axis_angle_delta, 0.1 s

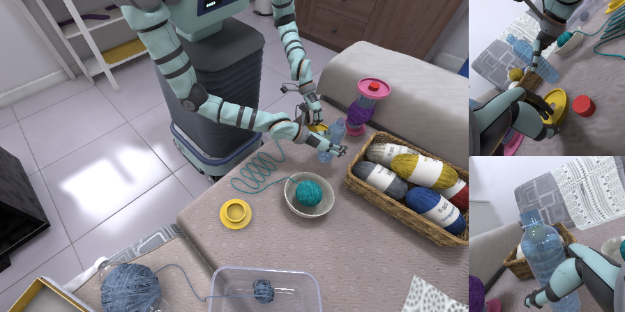R 587 84 86, 24 87 -43, 96 -27 0, 67, tips 13 1 105, 18 80 106, 3 83 105. L 452 158 24, 21 -6 -98, -94 25 -22, 18, tips 13 -24 105, 18 -54 105, 3 -54 105. Camera 735 -471 677, -46 37 -81, 67 74 -4

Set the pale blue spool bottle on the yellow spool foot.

right position: 0.0 -0.1 0.0; rotation: -0.60 0.38 -0.70 0.1; gripper: 7.4; thumb: 0.0 -0.6 -0.1; index: 0.0 0.3 -0.1; middle: 0.0 0.0 0.0
left position: 0.0 0.1 -1.1; gripper: 1.7; thumb: 0.0 0.0 0.0; index: 0.0 0.0 0.0; middle: 0.0 0.0 0.0
